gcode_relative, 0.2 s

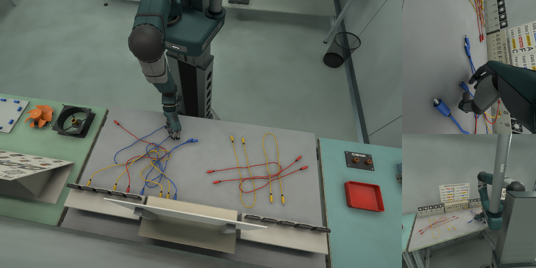R 390 166 8, 43 -23 -87, 47 88 0, 14, tips 17 27 107, 18 68 108, 6 44 74. Base. Camera 710 534 943, -38 -22 -90, -48 88 -1

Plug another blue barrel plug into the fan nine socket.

G91 G1 X0.4 Y0.0 Z-7.4 A0.0 B0.0 C0.0 S9.5
M100 (thumb) 0.1 5.0 0.1
M100 (index) 0.4 -5.3 0.1
